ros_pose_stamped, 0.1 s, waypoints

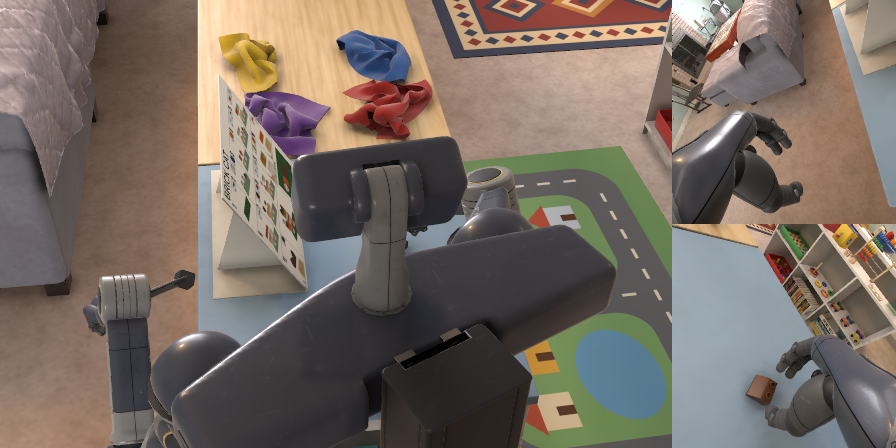R 607 -429 806, 0 0 -100, 16 -99 0, 43, tips 15 18 124, 24 76 125, 7 76 125, -10 40 66, -22 39 60. L 483 199 963, -1 0 -100, -100 0 1, 43, tips 15 -18 124, 24 -76 125, 6 -75 125, -10 -41 66, -21 -39 60. Base. Camera -592 418 2138, 65 -37 -66, -51 -86 -1
right_pose: {position: {x: 0.6066, y: -0.4294, z: 0.8057}, orientation: {x: -0.997, y: -0.080, z: -0.001, w: 0.002}}
right_gripper: {position: 0.0430}
right_thumb: {thumb_x: 0.0151, thumb_y: 0.0180, thumb_z: 0.1242}
right_index: {index_x: 0.0241, index_y: 0.0760, index_z: 0.1253}
right_middle: {middle_x: 0.0066, middle_y: 0.0761, middle_z: 0.1253}
right_ring: {ring_x: -0.0101, ring_y: 0.0400, ring_z: 0.0656}
right_little: {little_x: -0.0215, little_y: 0.0390, little_z: 0.0596}
left_pose: {position: {x: 0.4826, y: 0.1993, z: 0.9633}, orientation: {x: 0.706, y: -0.708, z: -0.002, w: 0.002}}
left_gripper: {position: 0.0430}
left_thumb: {thumb_x: 0.0150, thumb_y: -0.0177, thumb_z: 0.1242}
left_index: {index_x: 0.0240, index_y: -0.0759, index_z: 0.1252}
left_middle: {middle_x: 0.0061, middle_y: -0.0755, middle_z: 0.1251}
left_ring: {ring_x: -0.0101, ring_y: -0.0405, ring_z: 0.0663}
left_little: {little_x: -0.0210, little_y: -0.0388, little_z: 0.0596}
base: {forward: 0.0000, left: 0.0000, turn_left: 0.000}

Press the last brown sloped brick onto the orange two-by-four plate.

right_pose: {position: {x: 0.6065, y: -0.4294, z: 0.7978}, orientation: {x: -0.997, y: -0.081, z: -0.001, w: 0.001}}
right_gripper: {position: 0.0435}
right_thumb: {thumb_x: 0.0150, thumb_y: 0.0182, thumb_z: 0.1242}
right_middle: {middle_x: 0.0066, middle_y: 0.0762, middle_z: 0.1252}
right_ring: {ring_x: -0.0101, ring_y: 0.0401, ring_z: 0.0648}
right_little: {little_x: -0.0212, little_y: 0.0391, little_z: 0.0594}
left_pose: {position: {x: 0.4823, y: 0.1994, z: 0.9641}, orientation: {x: 0.705, y: -0.709, z: 0.001, w: 0.000}}
left_gripper: {position: 0.0435}
left_thumb: {thumb_x: 0.0143, thumb_y: -0.0164, thumb_z: 0.1243}
left_index: {index_x: 0.0240, index_y: -0.0756, index_z: 0.1252}
left_middle: {middle_x: 0.0061, middle_y: -0.0746, middle_z: 0.1251}
left_ring: {ring_x: -0.0101, ring_y: -0.0405, ring_z: 0.0658}
left_little: {little_x: -0.0207, little_y: -0.0387, little_z: 0.0597}
base: {forward: 0.0001, left: 0.0000, turn_left: 0.000}
